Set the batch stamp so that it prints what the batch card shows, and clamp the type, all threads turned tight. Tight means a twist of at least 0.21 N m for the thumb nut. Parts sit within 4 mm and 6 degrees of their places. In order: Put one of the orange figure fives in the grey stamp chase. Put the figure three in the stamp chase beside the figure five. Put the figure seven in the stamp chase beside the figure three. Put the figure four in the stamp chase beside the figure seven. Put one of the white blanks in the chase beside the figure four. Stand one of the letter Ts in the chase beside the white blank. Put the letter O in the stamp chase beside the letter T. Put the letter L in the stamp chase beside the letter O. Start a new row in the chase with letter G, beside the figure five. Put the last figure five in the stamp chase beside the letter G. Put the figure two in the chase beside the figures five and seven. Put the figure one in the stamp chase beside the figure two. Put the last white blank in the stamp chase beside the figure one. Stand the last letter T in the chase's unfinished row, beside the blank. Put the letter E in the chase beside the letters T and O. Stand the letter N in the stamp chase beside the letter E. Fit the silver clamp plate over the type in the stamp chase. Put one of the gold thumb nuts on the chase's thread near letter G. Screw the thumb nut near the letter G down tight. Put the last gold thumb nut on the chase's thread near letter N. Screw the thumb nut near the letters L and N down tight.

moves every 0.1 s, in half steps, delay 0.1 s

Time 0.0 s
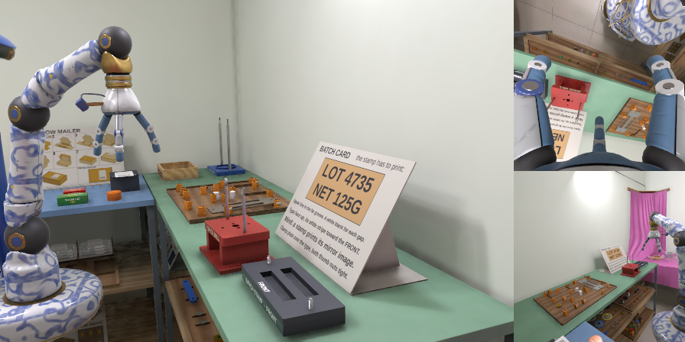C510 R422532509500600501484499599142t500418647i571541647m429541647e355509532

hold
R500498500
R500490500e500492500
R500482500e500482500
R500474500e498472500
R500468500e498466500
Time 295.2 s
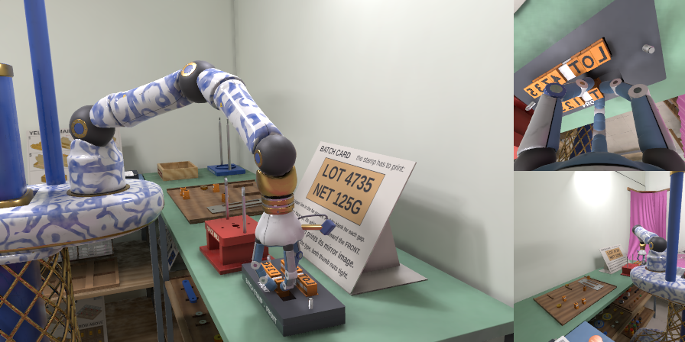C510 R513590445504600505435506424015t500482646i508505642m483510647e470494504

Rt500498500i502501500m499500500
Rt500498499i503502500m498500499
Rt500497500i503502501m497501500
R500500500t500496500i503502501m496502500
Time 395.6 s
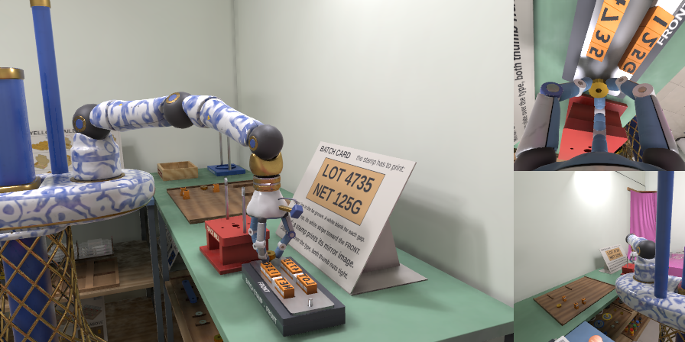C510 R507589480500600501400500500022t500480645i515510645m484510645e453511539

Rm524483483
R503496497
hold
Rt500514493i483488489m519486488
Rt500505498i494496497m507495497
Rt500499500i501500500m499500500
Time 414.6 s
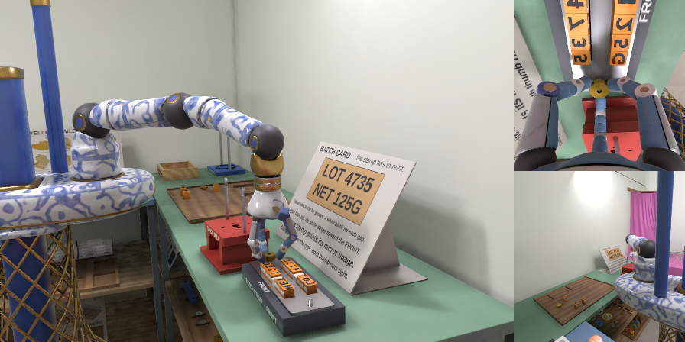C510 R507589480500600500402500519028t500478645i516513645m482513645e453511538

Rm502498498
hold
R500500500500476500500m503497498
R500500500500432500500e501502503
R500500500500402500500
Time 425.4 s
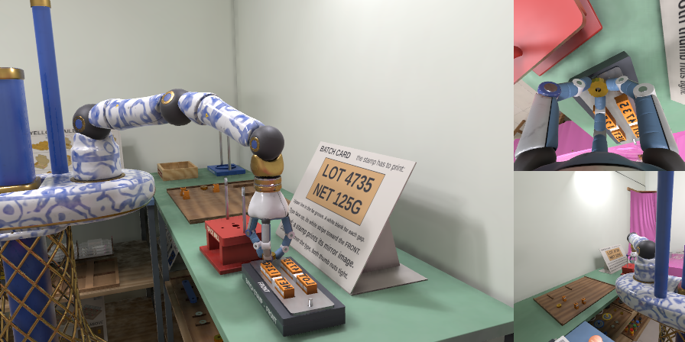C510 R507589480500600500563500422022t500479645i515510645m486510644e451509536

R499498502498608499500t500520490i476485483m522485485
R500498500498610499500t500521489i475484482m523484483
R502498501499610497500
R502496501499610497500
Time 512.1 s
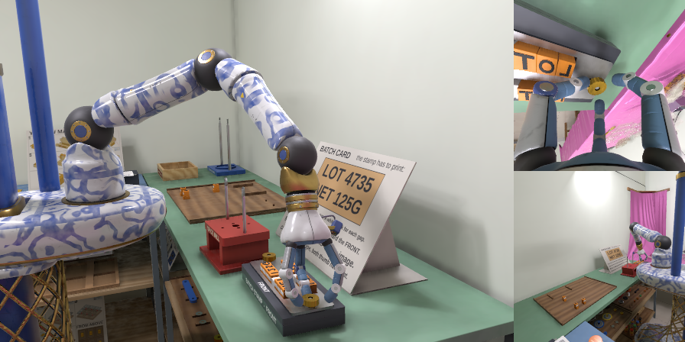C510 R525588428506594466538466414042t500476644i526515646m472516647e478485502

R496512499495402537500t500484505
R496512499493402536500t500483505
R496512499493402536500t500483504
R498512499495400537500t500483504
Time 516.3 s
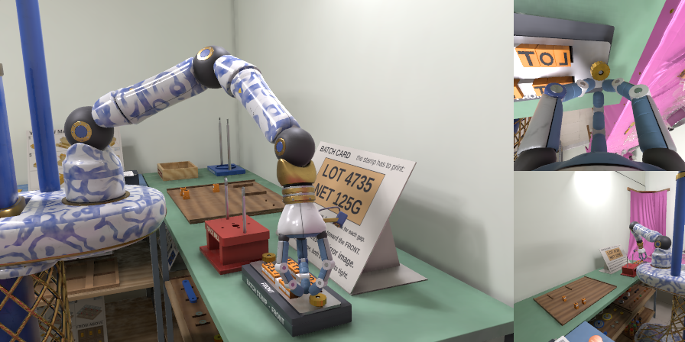C510 R523584428504596472503472404028t500477646i518511646m481509646e478485502

R507486498515462512500
R509488499516462510500
R509494499514460509500
R507498498512460509500
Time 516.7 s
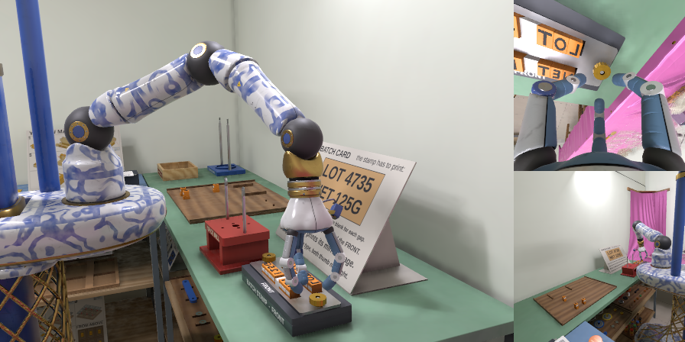C510 R524582428503598482529482406046t500469647i526515647m473515647e476484496

R507502498510460508500
R507502498511458506500
R507502498511458504500
R507502498509460503500
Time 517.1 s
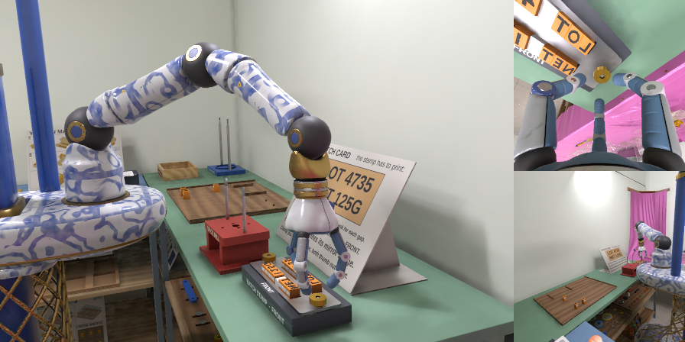C510 R526582428501599490557491419046t500469647i527516647m473516647e475485489

R509502499509460503500
R509502499509462503500
R505502498508468501500
R505500498506478500500
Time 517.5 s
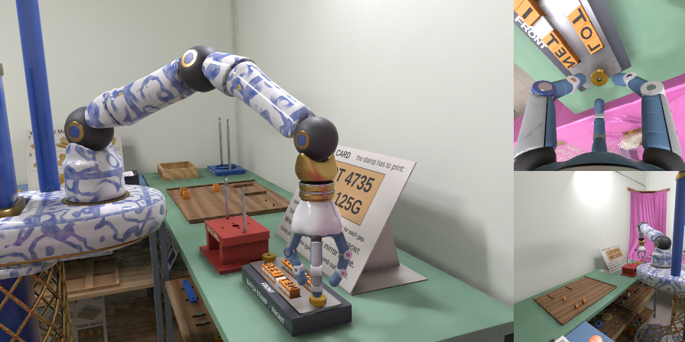C510 R528582428500600497579498439046t500469647i527516647m473516647e474488483

R503498499504488501500
hold
hold
hold
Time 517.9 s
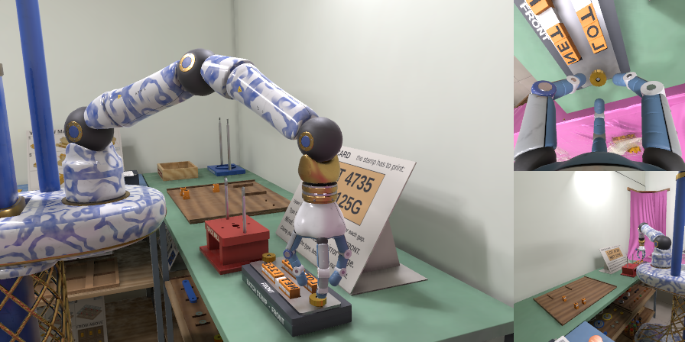C510 R528582428500600500585500448046t500469647i527516647m473516647e474489480

hold
R499500502
hold
hold
R500500500
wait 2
R500512500
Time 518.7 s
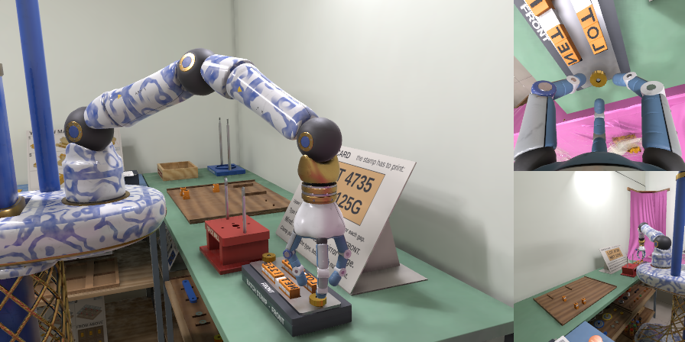C510 R528582428500600500585500448046t500469647i527516647m473516647e474489480

R497528501
R497534501501500498500
R500532500
R500520500
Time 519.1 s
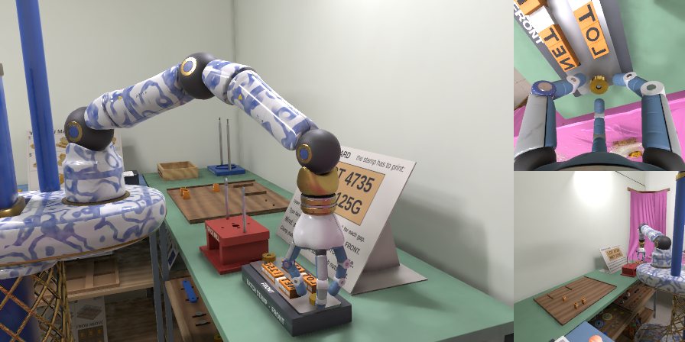C510 R528589428500600500585500448046t500469647i527516647m473516647e475492479

hold
hold
R500502500t500502500i499499500m501499500
Rt500507500i495496500m506497500
Rt500513500i490494500m510494500
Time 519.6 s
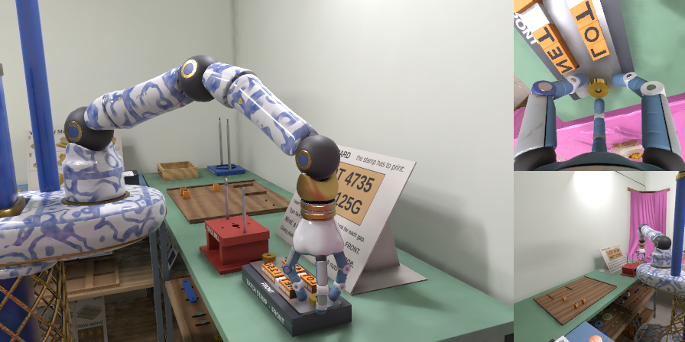C510 R528590428500600500585500448045t500470647i526515646m473515647e475492479

Rt500513500i490494500m510494500
Rt500513500i489494500m511494500
Rt500503499i498499499m502499499
Rt500512493i487493492m514492491
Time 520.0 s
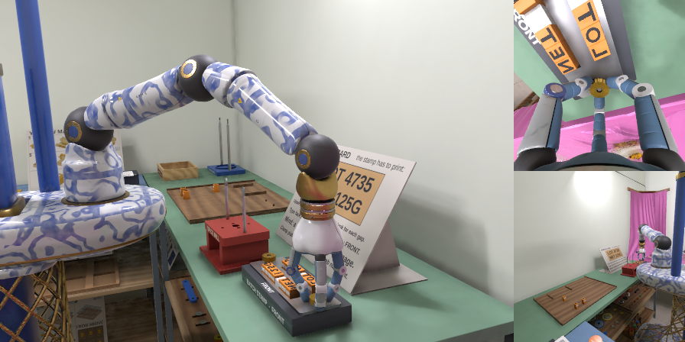C510 R528589429500600501585500448025t500480649i517510648m482511648e475492479

Rt500521487i476486483m525485482
Rt500526484i472483479m529483478
Rt500525486i472484480m528484480
hold
Rt500524487
hold
R503500499498502499500
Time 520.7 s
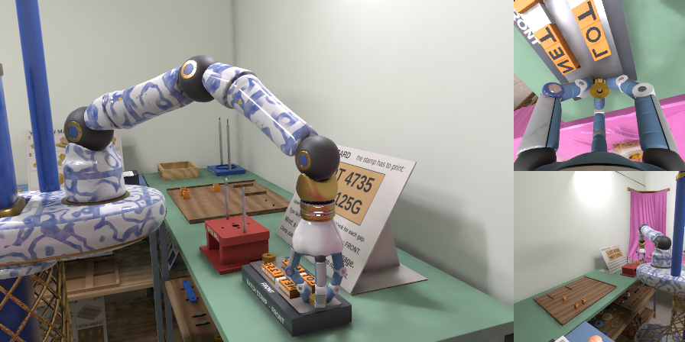C510 R528590428500600501585500448022t500481646i516509646m484509645e475493479

R503500499498524499500
R503500499498554499500e509508516
R502500501500572500500
R504500501498578499500i470487480m524482482
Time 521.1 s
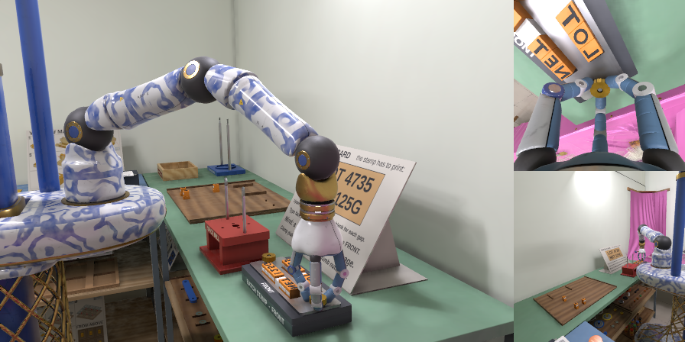C510 R527590428500600500569500428022t500481646i519507646m486512645e476493481

R503500499498580499500i469489480m523479481
R501500498498578499500t500523487i469493481m522476481
R501500498498556499500i468496481m520474481
Ri467497481m519472481
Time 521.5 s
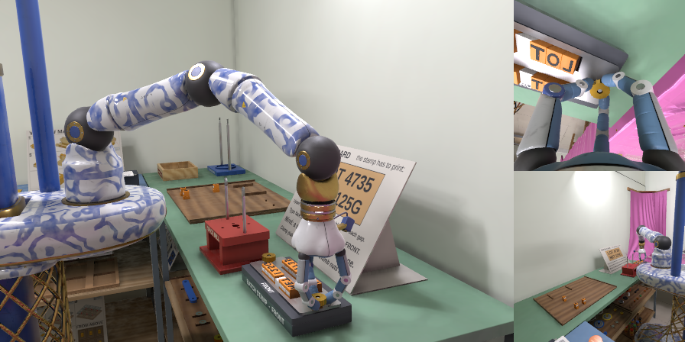C510 R528590429500600500521500402021t500483645i519502645m489516645e477495483

R501498496i467498481m518471481
Ri467499481m518470480
Rt501520489i469496482m519473481
Rt500509496i487497494m510489494
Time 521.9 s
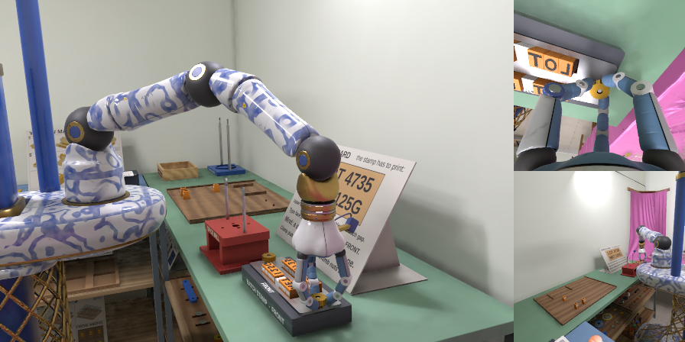C510 R528590429500600500516500401021t500482645i518502644m488515645e478495484

Rt500499500i500499500m501500500
R501500498500504500500i501501500m499501500
R501500498t500499500i501502500
Rt500499500i501502500m498501500
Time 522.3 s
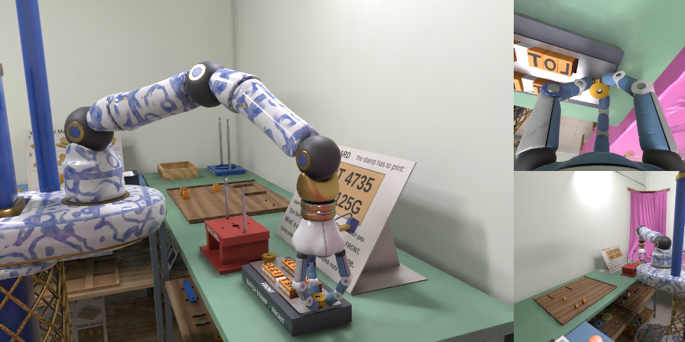C510 R528590429500600501515501401026t500480646i521502645m487517645e478495483

Rt500497500i502503500m497501500
Rt500489500i508509501m489502501
Rt500487500i507511501m488500501
Rt500487500i507508501m489499501
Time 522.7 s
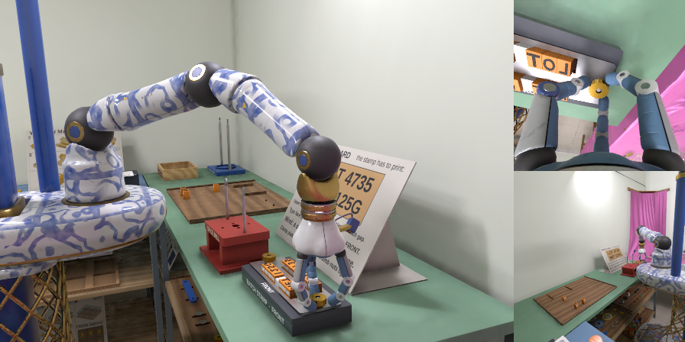C510 R528590428500600500515500401041t500470646i526509646m479518646e478495483

Rt500494501i504507501m492500501
Rt500500501i502505501m493499501
Rt500502501i499503501
Rt500500501i499501500
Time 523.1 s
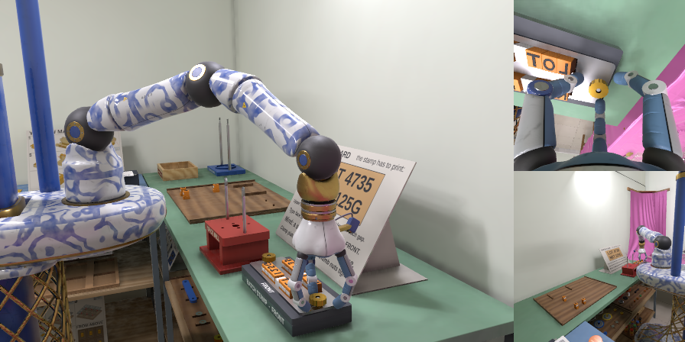C510 R528590428500600500515500401051t500466647i529516647m472517646e478495483

Rt500505499i493496498m506496499
Rt500510497i487493496m513493496
Ri488493496m513493496
Rt500497501i504503502m496503501
R500484500i509505503
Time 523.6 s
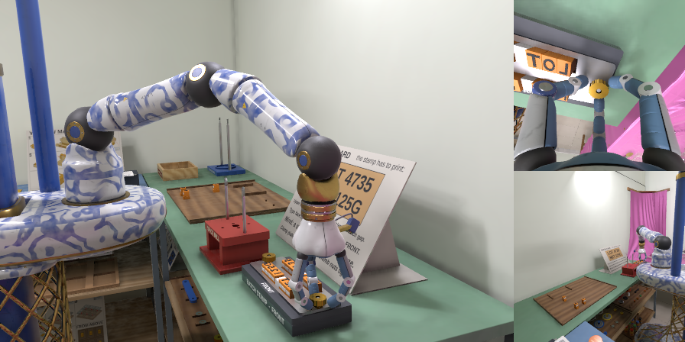C510 R528590428500600500515500401031t500474645i519511644m481511644e478496483

R500464500i510505503m490506503
R495442502i504502501m496502501
R487426508i502501500
R484418509t500494500i505503500m495503500
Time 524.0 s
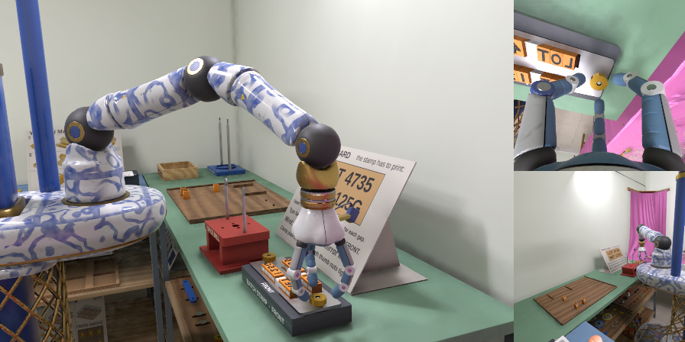C510 R528583428500600500515500401049t500468647i527516647m472516647e476491485

R483416511500500500500t500489500i510506500m491506500
R487430508t500489500i510506500m490506500
R489450507
R494472504
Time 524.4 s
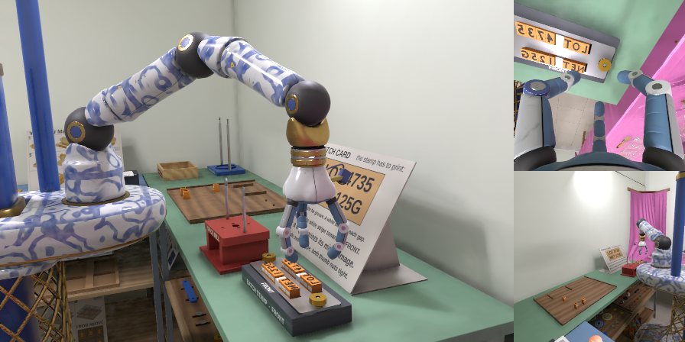C510 R524566430501600500514500401066t500458647i535520647m465521647e472479489

hold
Rt500499500
hold
hold
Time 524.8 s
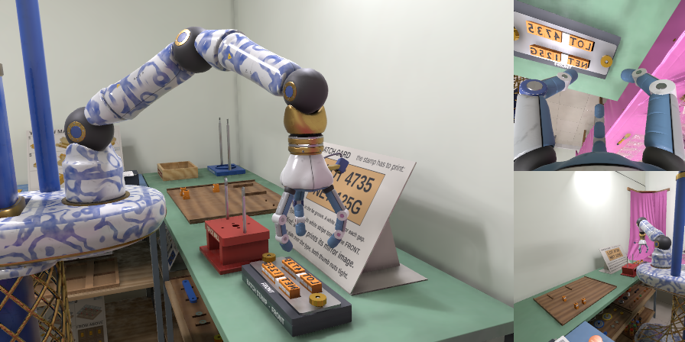C510 R523562431500600500515500401073t500456647i538522647m461522647e471477489

hold
hold
hold
hold
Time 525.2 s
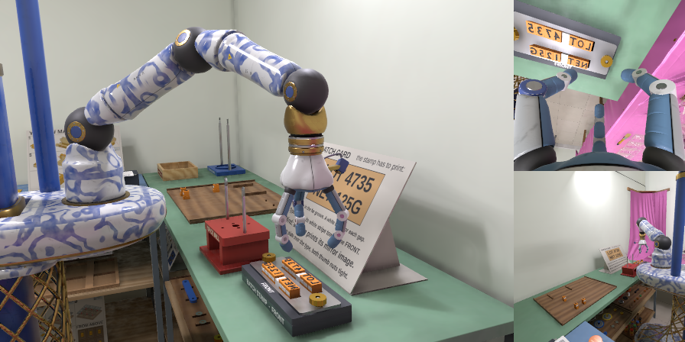C510 R523562431500600500514500401074t500455647i538522647m461522647e471477489

hold
hold
hold
hold
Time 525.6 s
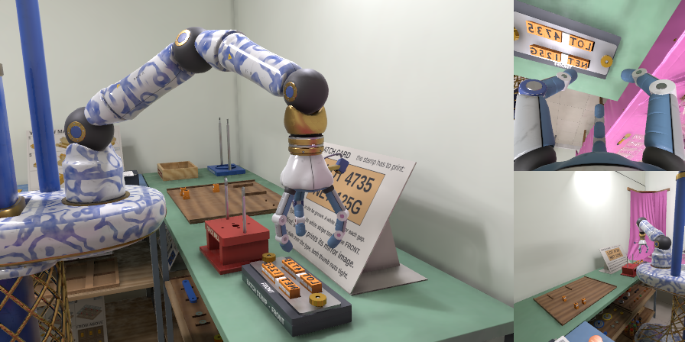C510 R523562431500600500514500401074t500455647i538522647m461522647e471477489

done
